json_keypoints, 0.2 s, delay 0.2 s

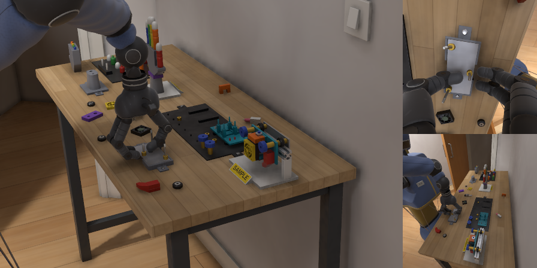R 584 -170 15, 0 0 -100, -95 -30 0, 25, tips 0 -25 159, 15 23 160, -15 22 160. Base. Camera 450 -1667 759, 17 89 -42, 98 -21 -5
{"arm": {"points": [583.3, -170.3, 135.0, 605.0, -163.6, 15.1, 562.5, -177.0, 14.9], "thumb": [0.0, -24.8, 158.9], "index": [15.2, 22.9, 160.4], "middle": [-15.2, 21.8, 160.2]}, "base": [0.0, 0.0, 0.000]}

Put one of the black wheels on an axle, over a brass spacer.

{"arm": {"points": [583.4, -170.1, 140.6, 606.3, -163.0, 20.7, 561.5, -177.1, 20.6], "thumb": [0.0, -25.9, 158.9], "index": [15.2, 24.2, 160.4], "middle": [-15.2, 23.3, 160.3]}, "base": [-0.1, 0.2, 0.000]}
